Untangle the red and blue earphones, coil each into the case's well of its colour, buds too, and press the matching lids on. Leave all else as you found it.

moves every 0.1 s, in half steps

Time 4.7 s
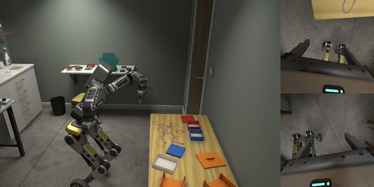C525 R425703532500600500466500406110e425643604 L506716677500600500466500406110e481674743

hold
R500498500 L500498500
R500490500e500490500 L500490500e500490500
R500478500e500478500 L500478500e500478500
R500468500e500466500 L500468500e500466500
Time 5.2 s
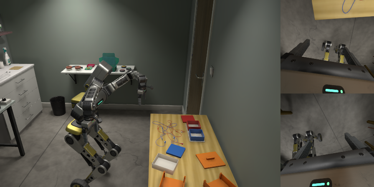C525 R426701532500600500466500406110e425641604 L506714677500600500466500406110e481671743

R500460500e500460500 L500460500e500460500
R500452500e500458500 L500452500e500456500
R500448500e499458502 L500448500e498456499
R500452500e499458502 L500452500e498458499
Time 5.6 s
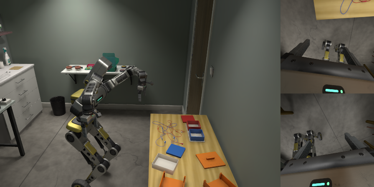C525 R426691532500600500466500406110e425632604 L506703677500600500467500406110e481662743

R500458500e500458500 L500458500e500460500
R500460500e500458500 L500460500e500458500
R500460500e500458500 L500460500e500458500
R500458500e500458500 L500458500e500458500
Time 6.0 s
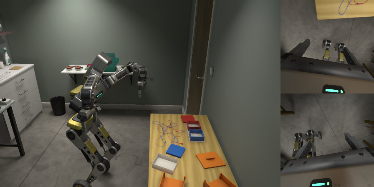C525 R426683532500600500466500406110e424623604 L506695677500600500467500406110e481653743

R500460500e500458500 L500460500e500460500
R500460500e500460500 L500460500e500460500
R500462500e500460500 L500462500e500460500
R500460500e500460500 L500460500e500458500
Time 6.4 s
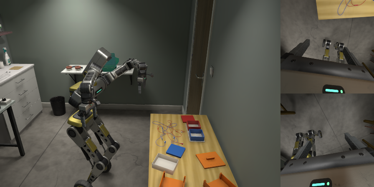C525 R426673532500600500466500406110e424614604 L506685677500600500466500406110e481644743

R500458500e500460500 L500458500e500458500
R500460500e500460500 L500460500e500460500
R500462500e500460500 L500462500e500462500
R500464500e500460500 L500464500e500462500
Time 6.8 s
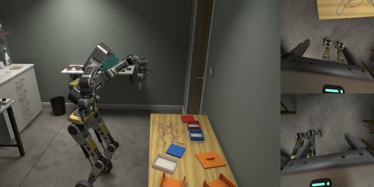C525 R426664532500600500466500406110e424605604 L506676677500600500466500406110e481635743

R500462500e500460500 L500462500e500460500
R500458500e500460500 L500458500e500460500
R500458500e500460500 L500458500e500460500
R500460500e500460500 L500462500e500460500
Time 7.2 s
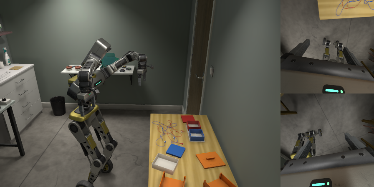C525 R426656532500600500466500406110e424596604 L506669677500600500466500406110e481626743

R500466500e502460501 L500466500e502462501
R500474500e503462499 L500474500e501466503
R500486500e503476499 L500484500e501478503
hold
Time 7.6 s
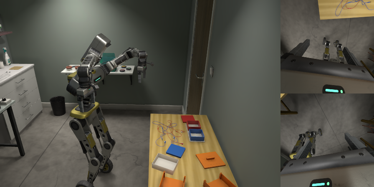C525 R425649532500600500466500406110e425589604 L506662677500600500466500406110e481619743

hold
R500498500
hold
hold
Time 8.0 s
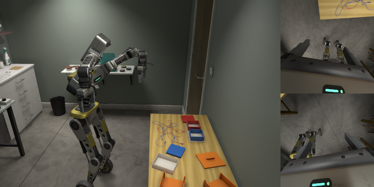C525 R425649532500600500466500406110e425589604 L506662677500600500466500406110e481619743

B502500500
B509500503
B522500506
B536500510
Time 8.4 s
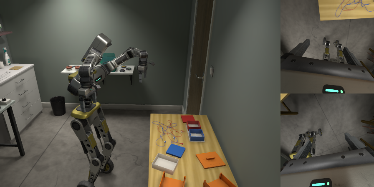C525 R430649531500600500467500406110e429589603 L509661677500600500467500406110e485619743

B548501513
B556501516
B560501517
B561501517
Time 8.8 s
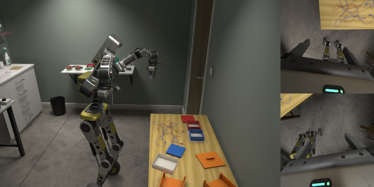C525 R458649526500600500471500404110e454589598 L531662675500600500472500404110e503619740

B558501516
B552501515
B542500512
B530500509
